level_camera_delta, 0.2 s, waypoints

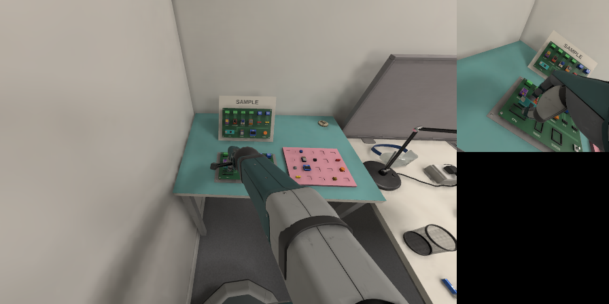R 4 537 386, -18 98 5, 4 -4 100, 7, tips 16 30 125, 16 61 125, 6 44 68. Base. Head 83 49. Camera 605, 0 76 65, 100 0 0

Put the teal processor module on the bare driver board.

R495504500490500498493t500504499i500497499m500500500 B500500500 E500500
